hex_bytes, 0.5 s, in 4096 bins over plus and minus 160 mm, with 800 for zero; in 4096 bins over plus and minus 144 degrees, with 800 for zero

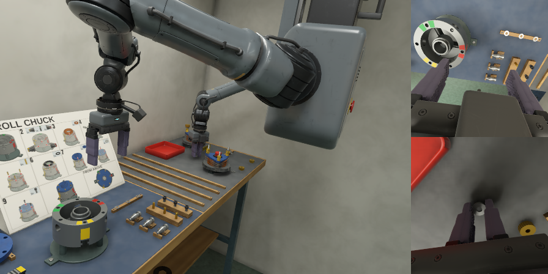R 21 499 1387, 0 100 0, 85 0 52, 20. L -226 302 738, 0 100 0, 48 0 88, 94. Base. Camera 1376, 4 28 96, 99 -14 0

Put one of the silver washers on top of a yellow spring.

4847D1368800800800DE2800800800800800800000800800800
